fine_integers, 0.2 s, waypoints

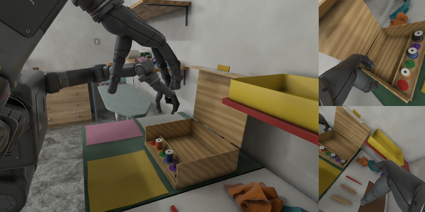R 341 -370 408, 0 1 -100, 100 0 0, 96, tips 15 -12 123, 21 106 124, 4 106 125, -13 107 122, -28 104 102. L 586 70 171, 1 0 -100, -82 57 -1, 46, tips 15 -16 124, 24 -77 125, 6 -77 126, -10 -40 66, -21 -39 59. Base. Camera 232 -733 492, 35 88 -32, 93 -37 -1
34097,-37006,40810,-22201,-22206,-123,9600,1493,-1204,12306,2111,10564,12424,394,10632,12533,-1255,10667,12163,-2816,10435,10223,58568,7043,17142,-14490,27782,-36,4556,1522,-1650,12429,2391,-7688,12519,586,-7724,12553,-984,-4028,6590,-2120,-3870,5923,0,0,0

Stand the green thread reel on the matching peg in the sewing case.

34667,-36410,40821,-22202,-22204,17,9600,1492,-1200,12307,2112,10562,12425,393,10631,12533,-1256,10666,12164,-2816,10434,10224,59033,7555,16799,-14550,27852,-77,4543,1445,-1655,12429,2387,-7671,12586,583,-7730,12550,-988,-4007,6529,-2095,-3860,5919,3429,3331,-4
